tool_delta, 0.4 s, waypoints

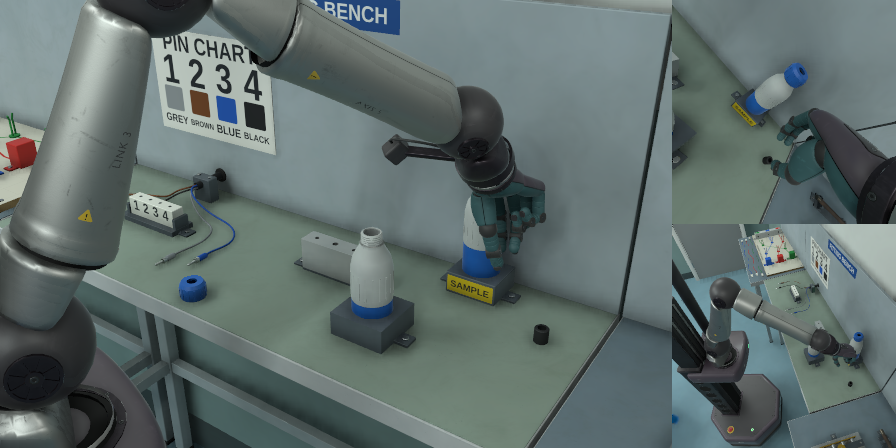R 201 467 828, 15 99 -8, 47 0 88, 31, tips 15 24 124, 24 70 126, 6 70 126, -10 40 66, -22 39 60. Base. Camera 604, -1 45 89, 100 3 0

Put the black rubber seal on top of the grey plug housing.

R456517546472464420501t500500500i500500500m500500500r500499500l500500500 B500500500
